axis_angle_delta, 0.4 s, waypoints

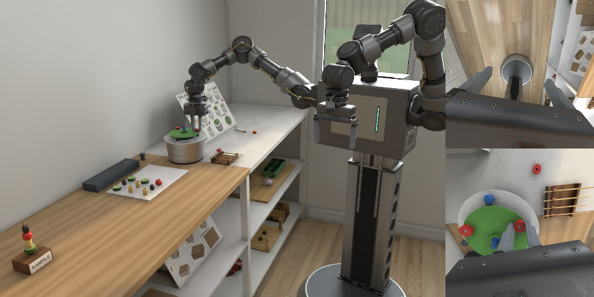R 252 -752 153, 0 0 -100, -38 93 0, 24. L 452 58 300, 0 0 -100, 0 -100 0, 110. Base. Camera 1612 593 743, -71 -62 -34, -64 76 -4

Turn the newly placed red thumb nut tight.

right position: 0.1 -0.2 -0.1; rotation: 0.41 0.13 -0.90 1.6; gripper: 0.0
left position: 0.1 -0.2 0.0; rotation: 0.93 0.37 -0.03 0.1
base: 0.0 0.0 0.0
